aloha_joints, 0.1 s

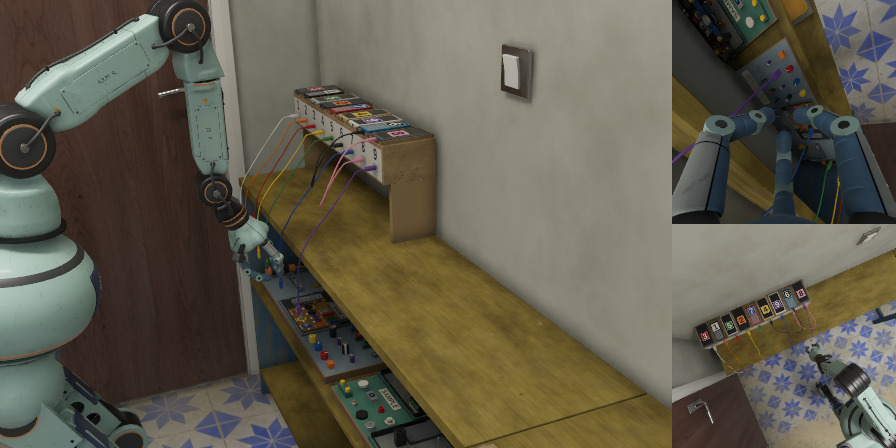R joints -12 51 121 18 -28 -123, 459 75 716, 46 -3 -89, -38 89 -23, 24, tips 0 -20 147, 17 10 147, -17 10 147. Torso joints 277. Base. Camera -28 -1444 1460, 37 85 -37, 91 -41 -5
[-0.207, 0.889, 2.116, 0.320, -0.482, -2.147, 0.17, 0.000, -0.020, 0.147, 0.017, 0.010, 0.147, -0.017, 0.010, 0.147, 0.277, 0.000, 0.000, 0.000]

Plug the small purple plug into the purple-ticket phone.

[-0.205, 0.918, 2.095, 0.309, -0.491, -2.138, 0.17, 0.000, -0.020, 0.147, 0.018, 0.010, 0.146, -0.018, 0.010, 0.147, 0.277, 0.000, 0.000, 0.000]
